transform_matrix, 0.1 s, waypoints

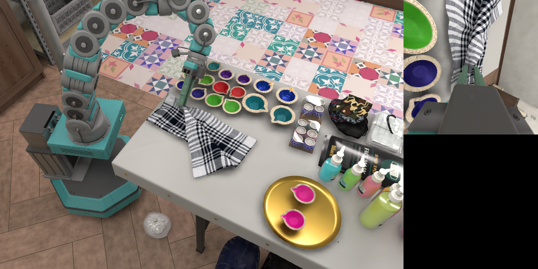R 479 -34 47, -23 -68 -70, -31 -63 71, 14. Camera 642 -753 856, -8 59 -80, 99 14 0
matrix: 0.922 -0.314 -0.226 0.479 -0.380 -0.626 -0.681 -0.034 0.073 0.714 -0.697 0.047; gripper: 0.014

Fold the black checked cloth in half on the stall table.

matrix: 0.888 -0.395 -0.235 0.488 -0.448 -0.630 -0.634 -0.048 0.102 0.668 -0.737 0.059; gripper: 0.024
